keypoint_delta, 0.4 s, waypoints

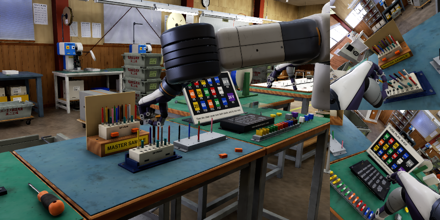R 547 164 1380, 0 100 0, -80 0 59, 96, tips 15 -12 123, 21 106 124, 4 106 125, -13 107 122, -28 104 102. L -37 248 931, -7 100 4, 83 8 -56, 0, tips 17 -37 106, 19 -53 108, 7 -45 62, -10 -43 56, -22 -42 51. Base. Camera 372, 0 20 98, 100 -2 0

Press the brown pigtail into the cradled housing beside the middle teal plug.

R500500500 L500503499500500501500500501t502485491i502513491m500501501r500501500l500500500
